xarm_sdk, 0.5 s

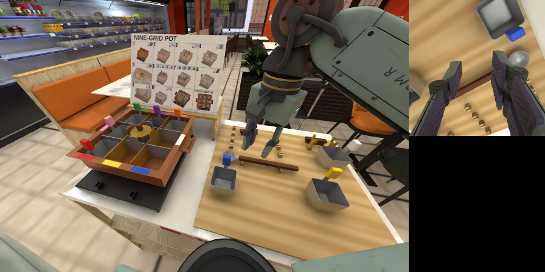R 511 -6 1101, 0 1 -100, 43 90 1, 36. Base. Camera 235 30 1343, 71 27 -65, 36 -93 0
arm.set_servo_cartesian([511.0, -6.2, 1100.9, 179.6, -0.4, 154.5])
arm.set_gripper_position(254)
base.move(0.0, 0.0, 0.0)

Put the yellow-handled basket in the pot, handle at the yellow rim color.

arm.set_servo_cartesian([554.2, -156.5, 1090.5, 180.0, 0.0, 116.2])
